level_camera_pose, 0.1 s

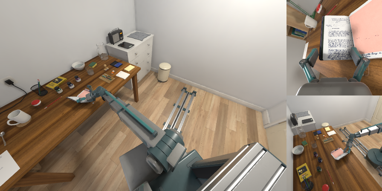R -560 712 520, -88 45 -11, 27 70 66, 92. Base. Camera 772, 0 77 63, 100 0 0
R360678380412545489527570566092 B500500500

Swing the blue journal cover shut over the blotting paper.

R361677382408535480521584550082
